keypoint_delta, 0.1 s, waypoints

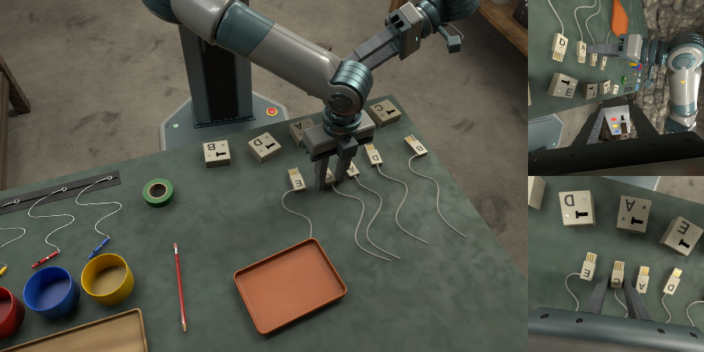R 135 757 545, 0 100 0, 92 0 39, 37. L 166 608 712, -83 43 -35, -28 -87 -42, 54. Camera 770, 0 81 59, 100 1 0

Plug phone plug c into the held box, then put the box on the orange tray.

R501499501533500514465500485 L500499500504509504498492496
